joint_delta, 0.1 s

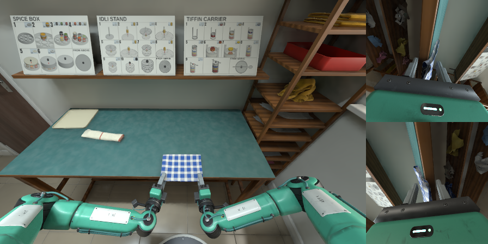R joints 43 32 -115 112 -46 -91 21, 447 -89 778, 97 10 -22, -22 -4 -97, 49. L joints 35 39 -104 114 -54 -77 17, 448 103 779, 95 -21 -22, 21 -5 98, 49. Torso joints 671. Base. Head 0 42. Camera 138 0 1469, 74 0 -67, 0 -100 0

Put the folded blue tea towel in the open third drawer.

R502503503511503497493497 L502504503512505497491497 B500500500
